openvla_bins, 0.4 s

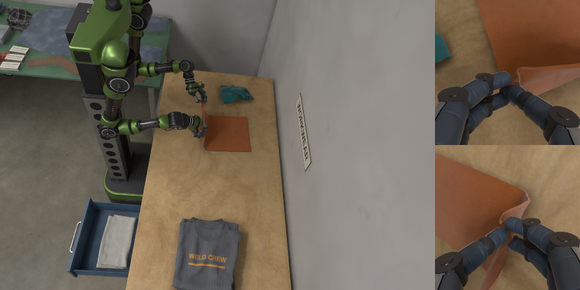R -90 -65 1835, 29 44 85, -86 52 2, 0, tips 0 -8 145, 12 6 147, -12 6 147. L -87 -272 1977, 51 58 64, -36 82 -45, 0, tips 0 5 145, 12 -5 147, -12 -4 146. Base. Camera 2432, 10 -56 -82

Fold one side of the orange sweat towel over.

88 139 146 125 117 138 0 128 128 128 128 128 128 128 128 128 88 139 146 126 113 132 0 128 128 128 128 128 128 128 128 128 128 128 128
